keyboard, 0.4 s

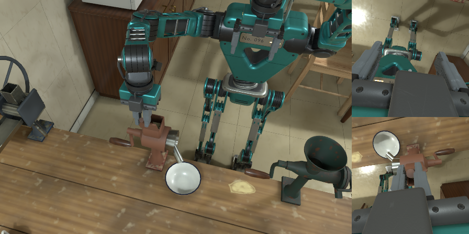R -87 623 462, -2 100 -9, -97 0 24, 16. L 219 499 613, 0 100 0, -97 0 25, 94. Camera 1004, 1 80 60, 100 -1 0

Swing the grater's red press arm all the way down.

R> d2 r2 w7 k1 j1 x6
